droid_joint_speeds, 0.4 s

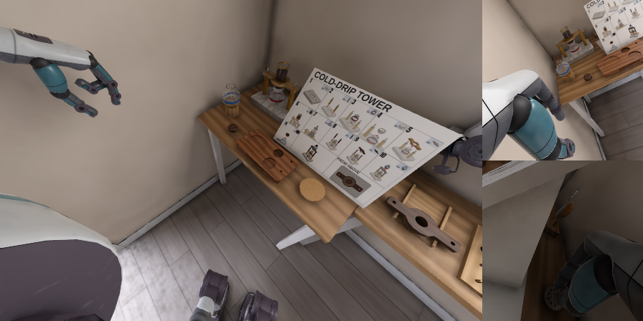R joints 78 68 -57 102 79 -37 -18, 769 -359 55, 24 2 -97, 72 67 19, 2, tips 23 45 153, 30 65 154, 5 70 154. L joints -6 62 69 136 92 -88 3, 420 479 293, 0 0 -100, -94 35 0, 22, tips 21 -29 154, 22 -87 155, 9 -55 93. Torso joints 378. Base. Camera 220 25 555, 52 19 -83, 35 -94 0

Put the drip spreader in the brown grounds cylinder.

[0.18, 0.01, 0.10, 0.03, 0.25, -0.27, -0.18, 1.00, 0.000, 0.000, 0.000, 0.000, 0.000, 0.000, 0.000, 0.000, 0.000, 0.00, 0.00, 0.00, 0.00, 0.00, 0.00, 0.00, 0.82, 0.000, 0.000, 0.000, 0.000, 0.000, 0.000, 0.000, 0.000, 0.000, 0.000, 0.000, 0.000, 0.000]
